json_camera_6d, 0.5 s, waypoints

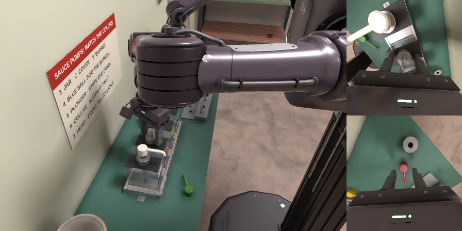R 10 -176 1228, 0 78 63, 83 -34 43, 41. L -65 62 822, 0 78 63, -75 -42 51, 51. Base. Camera 1434, 0 -77 -63
{"right": {"position": [0.010, -0.176, 1.228], "rotation": [-0.554, -0.524, 0.647, 0.833, -0.344, 0.434], "gripper": 0.041}, "left": {"position": [-0.065, 0.062, 0.822], "rotation": [-0.658, 0.472, -0.587, -0.753, -0.417, 0.509], "gripper": 0.051}, "base": [0.000, 0.000, 0.000]}

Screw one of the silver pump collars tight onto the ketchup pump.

{"right": {"position": [0.010, -0.176, 1.228], "rotation": [-0.550, -0.525, 0.650, 0.835, -0.343, 0.430], "gripper": 0.041}, "left": {"position": [-0.066, 0.062, 0.822], "rotation": [0.345, 0.592, -0.728, -0.939, 0.211, -0.273], "gripper": 0.051}, "base": [0.000, 0.000, 0.001]}
